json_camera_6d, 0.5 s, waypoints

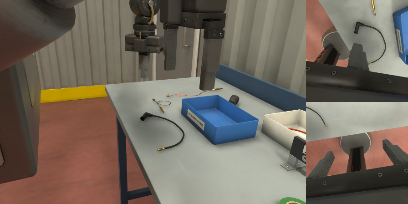R 55 -51 393, -2 93 38, 39 35 -85, 110. L -27 -90 755, -2 92 38, 95 14 -30, 0. Base. Camera 365, 2 -93 -38
{"right": {"position": [0.055, -0.051, 0.393], "rotation": [0.921, -0.133, 0.366, 0.390, 0.355, -0.850], "gripper": 0.110}, "left": {"position": [-0.027, -0.090, 0.755], "rotation": [0.325, -0.354, 0.877, 0.945, 0.138, -0.295], "gripper": 0.000}, "base": [0.000, 0.000, 0.000]}

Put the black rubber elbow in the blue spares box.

{"right": {"position": [0.055, -0.051, 0.393], "rotation": [0.921, -0.134, 0.366, 0.389, 0.355, -0.850], "gripper": 0.110}, "left": {"position": [-0.029, -0.074, 0.762], "rotation": [0.321, -0.357, 0.877, 0.947, 0.137, -0.291], "gripper": 0.028}, "base": [0.000, 0.000, 0.000]}
